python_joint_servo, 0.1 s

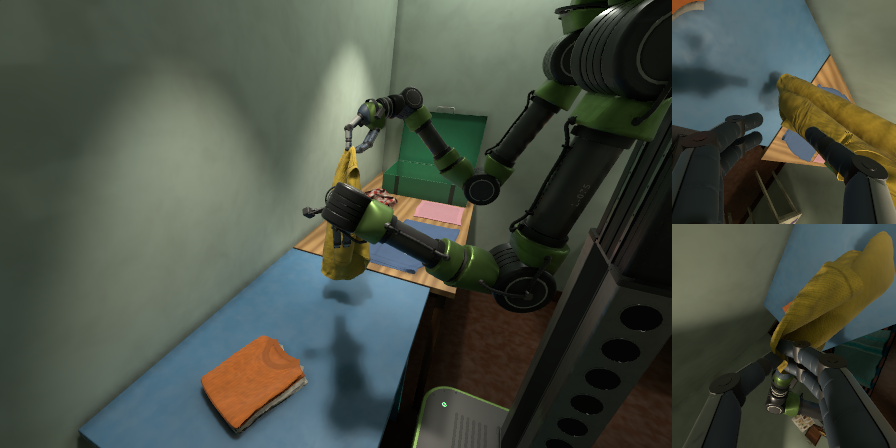R joints -4 15 122 53 -70 164, 579 -16 532, 25 66 -71, -62 -45 -64, 0, tips 0 -8 146, 12 1 146, -12 4 148. L joints 16 2 113 69 -85 123, 532 165 362, 23 -50 -83, 47 -69 55, 46, tips 0 32 145, 12 -31 147, -12 -31 147. Torso joints 809. Base. Camera 246 808 742, 37 -81 -46, -90 -43 2
right.servo_j([-0.065, 0.268, 2.128, 0.931, -1.217, 2.864])
right.gripper.move(0.000)
right.move_thumb(0.000, -0.008, 0.146)
right.move_index(0.012, 0.001, 0.146)
right.move_middle(-0.012, 0.004, 0.148)
left.servo_j([0.281, 0.041, 1.972, 1.206, -1.483, 2.144])
left.gripper.move(0.046)
left.move_thumb(0.000, 0.032, 0.145)
left.move_index(0.012, -0.031, 0.147)
left.move_middle(-0.012, -0.031, 0.147)
torso.move(0.809)
base.move(0.000, 0.000, 0.000)

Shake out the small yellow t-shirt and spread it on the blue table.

right.servo_j([-0.065, 0.268, 2.129, 0.931, -1.218, 2.865])
right.move_thumb(0.000, 0.020, 0.128)
right.move_index(0.012, -0.021, 0.133)
right.move_middle(-0.012, -0.021, 0.134)
left.servo_j([0.300, 0.006, 1.945, 1.271, -1.398, 2.224])
left.move_middle(-0.012, -0.032, 0.147)
